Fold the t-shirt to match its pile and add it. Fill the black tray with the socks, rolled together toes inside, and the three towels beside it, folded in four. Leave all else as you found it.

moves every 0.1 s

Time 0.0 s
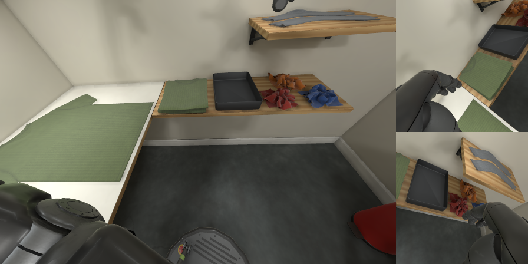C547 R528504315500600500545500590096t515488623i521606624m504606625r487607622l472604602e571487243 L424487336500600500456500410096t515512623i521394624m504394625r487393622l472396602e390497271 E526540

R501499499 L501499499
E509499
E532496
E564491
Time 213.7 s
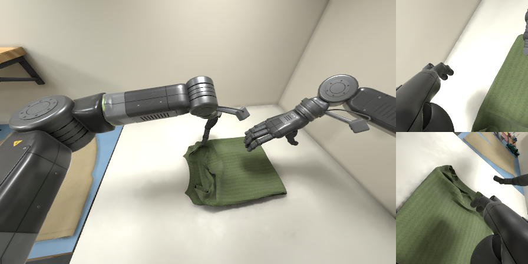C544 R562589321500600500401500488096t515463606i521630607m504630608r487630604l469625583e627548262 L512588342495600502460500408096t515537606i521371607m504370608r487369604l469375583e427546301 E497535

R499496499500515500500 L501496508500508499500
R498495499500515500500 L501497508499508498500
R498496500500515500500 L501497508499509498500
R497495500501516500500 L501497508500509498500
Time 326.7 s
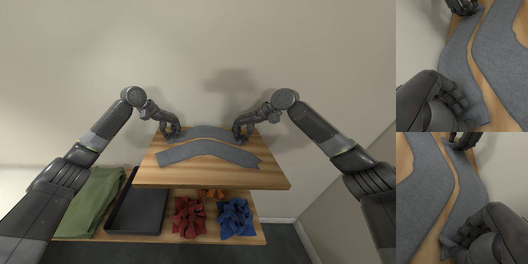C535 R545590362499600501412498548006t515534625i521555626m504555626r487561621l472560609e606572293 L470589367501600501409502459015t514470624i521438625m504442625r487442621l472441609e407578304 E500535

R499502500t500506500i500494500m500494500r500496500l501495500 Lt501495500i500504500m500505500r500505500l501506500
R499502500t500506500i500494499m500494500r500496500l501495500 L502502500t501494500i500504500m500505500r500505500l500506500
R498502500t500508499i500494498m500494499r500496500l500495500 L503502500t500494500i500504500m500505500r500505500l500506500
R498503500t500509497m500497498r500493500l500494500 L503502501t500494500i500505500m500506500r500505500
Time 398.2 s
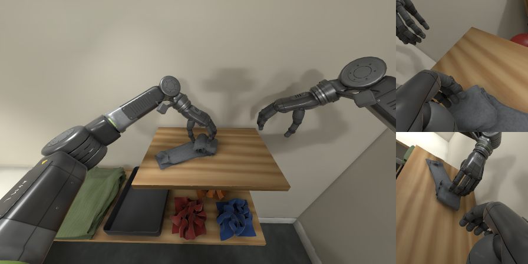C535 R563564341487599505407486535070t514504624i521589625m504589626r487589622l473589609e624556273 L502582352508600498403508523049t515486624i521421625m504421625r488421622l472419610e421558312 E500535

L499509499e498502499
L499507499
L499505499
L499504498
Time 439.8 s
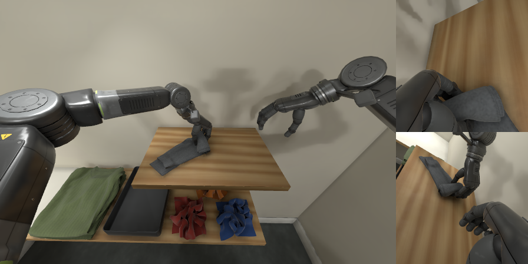C535 R563564341487599505407486535070t514504624i521589625m504589626r487589622l473589609e624556273 L501589356489599494412487455015t516470625i521439626m504440626r487445622l473443609e418534307 E500535

L496497498506500487500i500502499l500502500
L495496497507499486500l500501500
L496497496507499486500
L496496497508500486500
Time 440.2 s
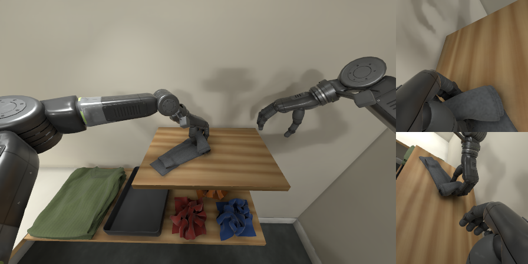C535 R563564341487599505407486535070t514504624i521589625m504589626r487589622l473589609e624556273 L500588356506600503412507454013t516469624i521440625m504441625r487446622l473444609e409536304 E500535

L496496497508500485500
L495496496507500485500
L494496495507500486500
L493496495507499487500
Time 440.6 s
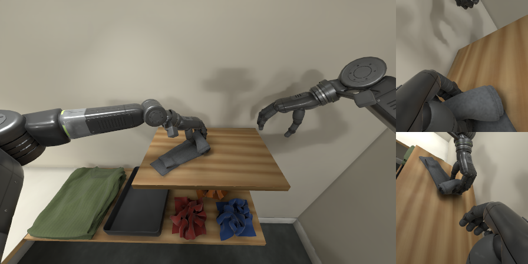C535 R564564341487599505407486535070t514504624i521589625m504589626r487589622l473589609e624556273 L500587355526596513415529456013t516469624i521440625m504441625r487446622l473444609e399542300 E500535

L493496495505499490500
hold
hold
hold
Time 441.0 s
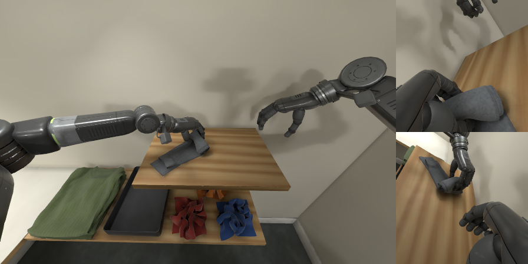C535 R564564341487599505407486535070t514504624i521589625m504589626r487589622l473589609e624556273 L499586355534592518418538457013t516468624i521440625m504441625r487446622l473444609e395545298 E500535

hold
hold
L494498496503498495500t499500500i500499500m500499500r500498500l500498500
L489497493505497492500t499506501i500493501m500492501r500491500l499491501e485499488
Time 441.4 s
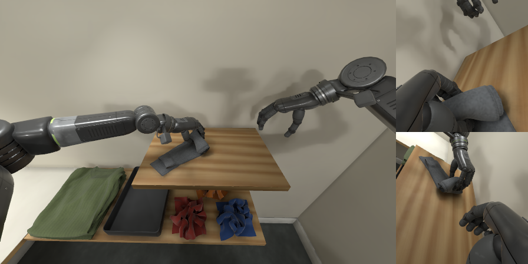C535 R564564341487599505407486535070t514504624i521589625m504589626r487589622l473589609e624556273 L498586354535592519420540456013t516469624i521439625m504441625r487446622l473444609e393545297 E500535

L487496491502497496500t499512500i500486500m500486500r500480500l498483501e487494489
L489496491498497504500t500513500i500486500m500486500r500484500l500481500e496488494
L491497492495496508500m500489500
L492498493494496510500r500493499l501492499
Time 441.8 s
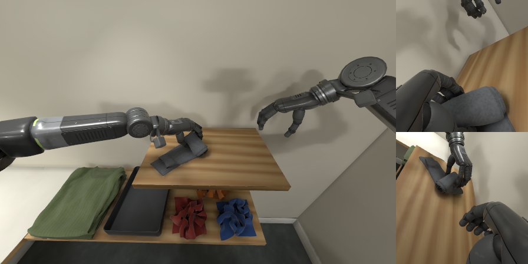C535 R564564341487599505407486535070t514504624i521589625m504589626r487589622l473589609e624556273 L494585352534592520421539452041t515481624i521425626m504425625r487428622l472425610e390541294 E500535

L492497493494497510500
L492497492494497510500
L491497492494497510500
L491498492493496510500
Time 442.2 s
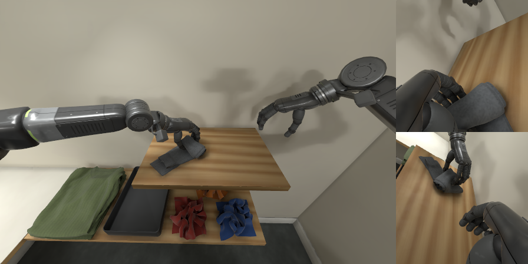C535 R564564341487599505407486535070t514504624i521589625m504589626r487589622l473589609e624556273 L490585349520597513419524446045t515483624i521424626m504423626r487423621l472421609e392536293 E500535

L491498492493496510500
L491498492492496511500
L491498493492496511500
L492498493493496510500
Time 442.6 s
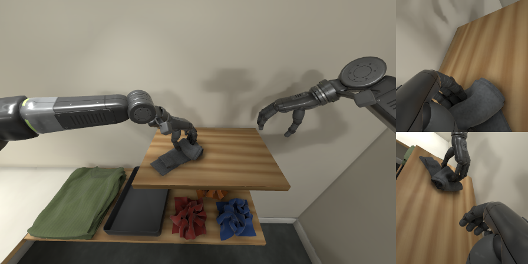C535 R564564341487599505407486535070t514504624i521589625m504589626r487589622l473589609e624556273 L486584346505600504420506440045t515483624i521424626m504423626r487423621l472421609e395531294 E500535

L492499492494496509500
L491499492495496507500
L491500491495496506500
L491500491495496505500
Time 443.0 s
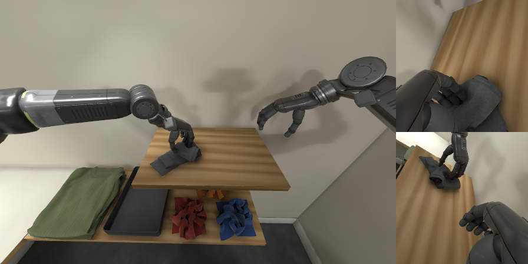C535 R564564341487599505407486535070t514504624i521589625m504589626r487589622l473589609e624556273 L483584343494600496424493435045t515483624i521423626m504423626r487423621l472421609e397527294 E500535

L494499494
hold
L499499499500500501500
hold
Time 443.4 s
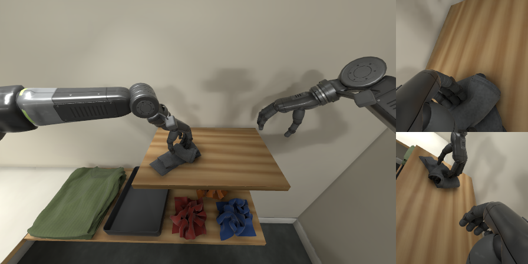C535 R564564341487599505407486535070t514504624i521589625m504589626r487589622l473589609e624556273 L482584342491599493426489434045t515483624i521423626m504423626r487423621l472421609e397527294 E500535

hold
hold
L496499497500501499500e498498498
L494499496500502499500
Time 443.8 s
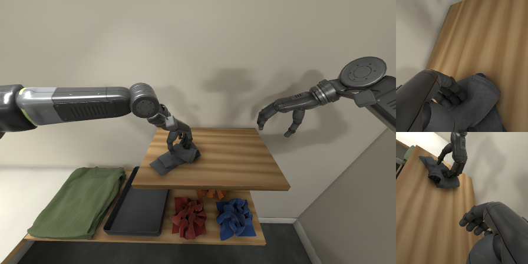C535 R564564341487599505407486535070t514504624i521589625m504589626r487589622l473589609e624556273 L481584341491599493425489435045t515483624i521423626m504423626r487423621l472421609e397526294 E500535

L492499494500503499500
L491499493501504499500
L490498493501505499500
L489498493501504499500
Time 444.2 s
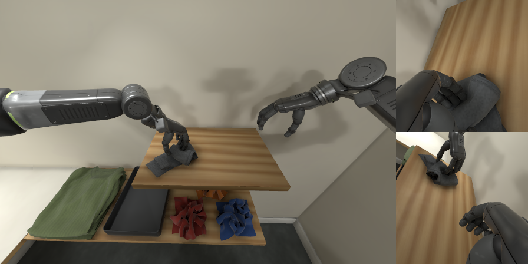C535 R564564341487599505407486535070t514504624i521589625m504589626r487589622l473589609e624556273 L478584339492600494421490439045t515483624i521423626m504423626r487423621l472421609e393527291 E500535

L489499493500504499500
L489500492500504499500
L490499492500504500500
L490499493500503500500
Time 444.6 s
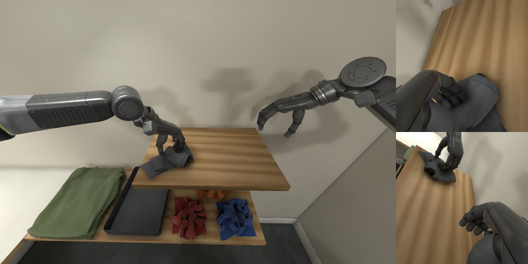C535 R564564341487599505407486535070t514504624i521589625m504589626r487589622l473589609e624556273 L474584337493600495418491443045t515483624i521423626m504423626r487423621l472421609e389530289 E500535

L491499493500503500500
L490500492500503500500
L490500492500503500500
L490500492500502500500
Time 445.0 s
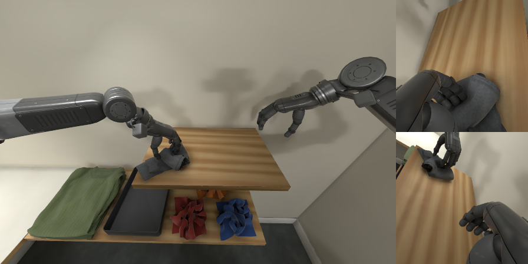C535 R564564341487599505407486535070t514504624i521589625m504589626r487589622l473589609e624556273 L470584334493600495416491446045t515483624i521423626m504423626r487423621l472421609e386531286 E500535

L490500492500502500500
L490500492500503500500
L490501493
L491501493500502500500
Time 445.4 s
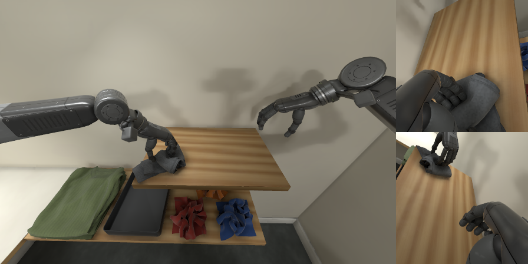C535 R564564341487599505407486535070t514504624i521589625m504589626r487589622l473589609e624556273 L467585332493600496415491449045t515483624i521423626m504423626r487423621l472421609e382533283 E500535

L492501493500502500500
L493501494500502500500
L494501495i499500500
L495500496500501500500
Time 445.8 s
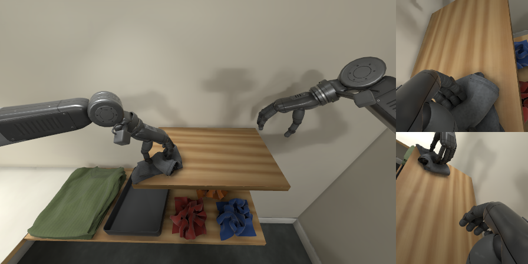C535 R564564341487599505407486535070t514504624i521589625m504589626r487589622l473589609e624556273 L464586330493600496413491451045t515483624i521423626m504423626r487423621l472421609e380534281 E500535

hold
hold
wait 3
L500500498i500500499
hold
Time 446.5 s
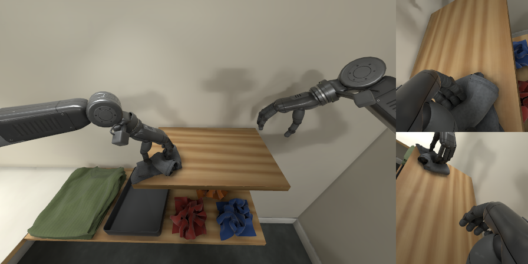C535 R564564341487599505407486535070t514504624i521589625m504589626r487589622l473589609e624556273 L464586330493600496413491451045t515483624i521423625m504423626r487423621l472421609e380535280 E500535

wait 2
Li501501500
hold
Li501501501
Lm501501499
L500501498500496500500e501495499
L501503497500491499500
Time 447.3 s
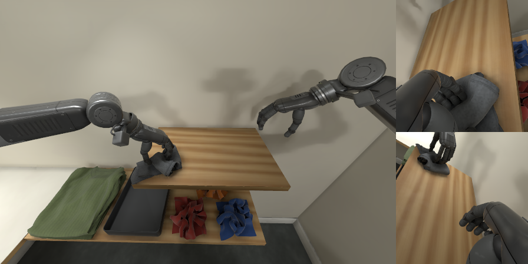C535 R564564341487599505407486535070t514504624i521589625m504589626r487589622l473589609e624556273 L464586329493600496414491450044t515483624i522424626m504424625r487423621l472421609e380534280 E500535

L502504497500487499500i499500500
L502504496501485499500
L501503497501489499500m500500501
hold
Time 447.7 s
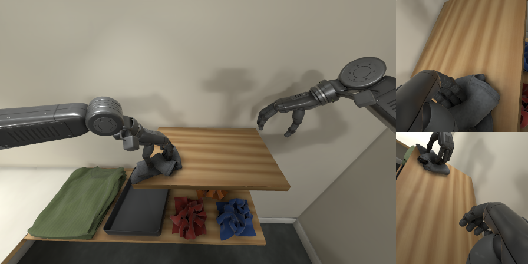C535 R564564341487599505407486535070t514504624i521589625m504589626r487589622l473589609e624556273 L465587329495600495423493436044t515483624i521424625m504424625r487423621l472421609e379533279 E500535

Lm499499501
hold
Li500498500
Lt500496500i500504500m500504500r500504500l501504500
L499502499499500501500t500495500i500505500m500505500r500505500l501505500
Lt500495500m500505500
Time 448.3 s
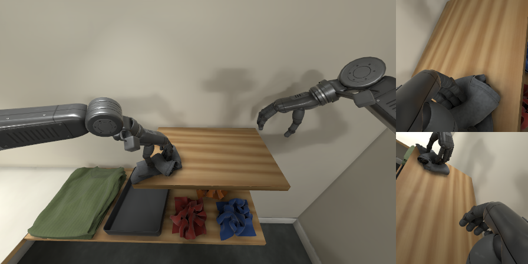C535 R564564342487599505407486535070t514504624i521589625m504589626r487589622l473589609e624556274 L465587329496600496425494435041t515481624i521426625m504425625r487425621l472423609e379533279 E500535

Lt500496500i500505500m500505500r500505500l500504500
L499502499499500501500t500496500i500505500m500505500r500504500l500504500
Lt500496500i500505500m500505500r500504500l500504500
L499502498499500501500t500495500i500505500m500505500r500504500l500505500
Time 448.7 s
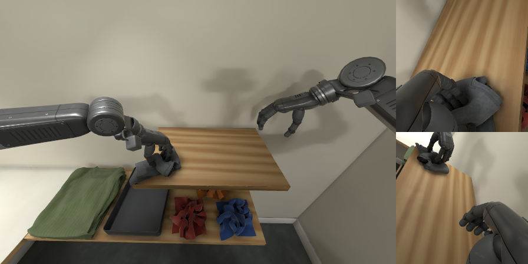C535 R564564342487599505407486535070t514504624i521589625m504589626r487589622l473589609e624556274 L466588329495600495425493434029t515476625i521432625m504432625r487431621l473429609e380532280 E500535

Lt500495500i500505500m500505500r500504500l500505500
L499502498499500501500t500495500i500505500m500505500r500504500l500505500
L499502499t500495500i500506500m500505500r500504500l500505500
L499502499499500501500t500495500i500506500m500505500r500504500l500505500
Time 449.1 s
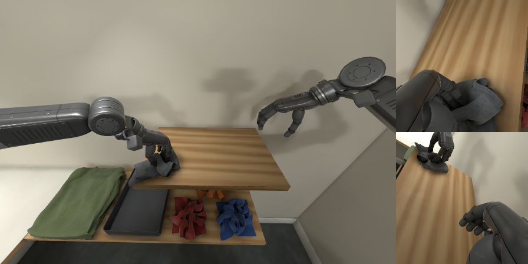C535 R564564342487599505407486535070t514504624i521589625m504589626r487589622l473589609e624556274 L466588329494600494425492434020t515471625i521437626m504436625r487435621l473434609e380532280 E500535

Lt500495500i500506500m500505500r500504500l500505500
L499503498499500501500t500494500i500507500m500505500r500504500l500505500
Lt500494500i500507500m500505500r500504500l500505500
L498503499499500502500t500493499i500508499m500506500r500504500l500506500
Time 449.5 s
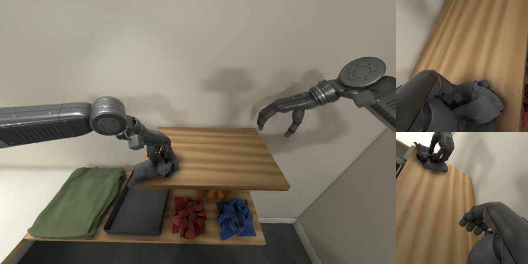C535 R564564342487599505407486535070t514504624i521589625m504589626r487589622l473589609e624556274 L466588329494600494425491434010t515467625i521443627m504442626r487441621l472442609e381532281 E500535

L498503499t500491499i500508499m500506500r500504500l500506500
Lt500496499i500503499m500507499r500504500l500506500
Lt500494499i500504499m500503499r500505500l500506500
Lt501485496i500509497m501505498r500509500
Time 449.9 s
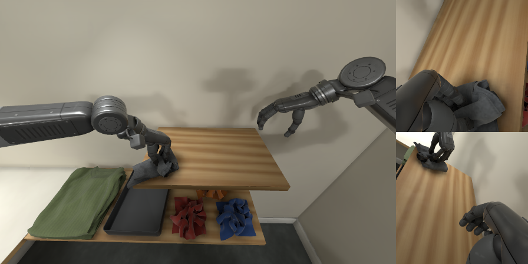C535 R564564342487599505407486535070t514504624i521589625m504589626r487589622l473589609e624556274 L466588329492600494426490434008t515468626i521446627m503445627r487446621l472449610e381531281 E500535

Lt502478493i499512496m501506497
Lt502475491i499514495m501508496
hold
hold
Lm500507497
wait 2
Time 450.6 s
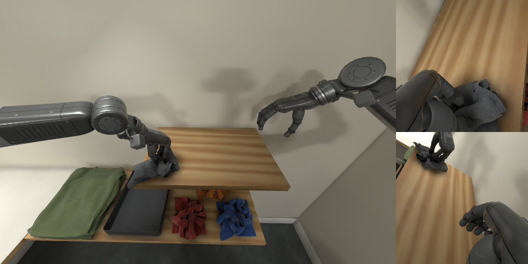C535 R564564342487599505407486535070t514504624i521589625m504589626r487589622l473589609e624556274 L466588330492600494426490434005t516466626i522447627m504445626r487452622l472451609e381531281 E500535

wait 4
L500501498499501500500
L501498499499503500500
L503494501500504499500
L506491502501505499500
